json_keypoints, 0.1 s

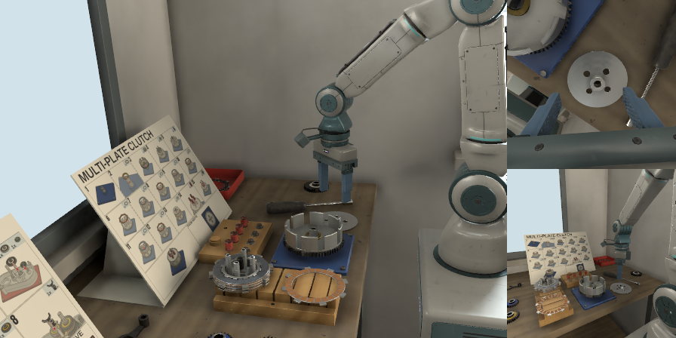R 368 -74 909, 0 0 -100, 70 -72 0, 76. Base. Camera 230 1056 1402, 27 -90 -35, -96 -26 -6
{"arm": {"points": [368.6, -74.8, 1029.2, 334.8, -39.8, 909.3, 401.8, -109.0, 909.0]}, "base": [0.0, 0.0, 0.000]}

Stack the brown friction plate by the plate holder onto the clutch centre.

{"arm": {"points": [371.5, -26.1, 1038.1, 329.0, 23.6, 918.3, 413.5, -75.1, 917.9]}, "base": [-0.1, 0.0, 0.000]}
